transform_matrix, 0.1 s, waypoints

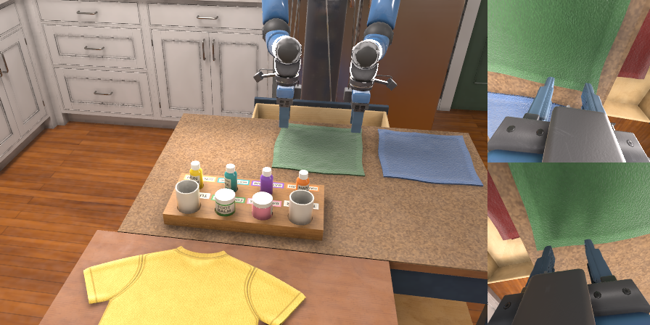R 584 -114 852, 3 0 -100, 100 0 3, 50. L 586 105 853, 3 0 -100, -100 0 -3, 47. Base. Camera 1828 -45 1541, -81 -13 -57, -15 99 -1
right matrix: 0.003 1.000 0.028 0.584 1.000 -0.003 0.001 -0.114 0.001 0.028 -1.000 0.852; gripper: 0.050
left matrix: -0.004 -1.000 0.028 0.586 -1.000 0.004 0.004 0.105 -0.004 -0.028 -1.000 0.853; gripper: 0.047
base: 0.000 0.000 0.000

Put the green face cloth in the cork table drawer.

right matrix: 0.003 0.999 0.033 0.620 1.000 -0.003 0.001 -0.116 0.001 0.033 -0.999 0.849
left matrix: -0.003 -1.000 0.012 0.624 -1.000 0.003 0.000 0.106 0.000 -0.012 -1.000 0.849; gripper: 0.049
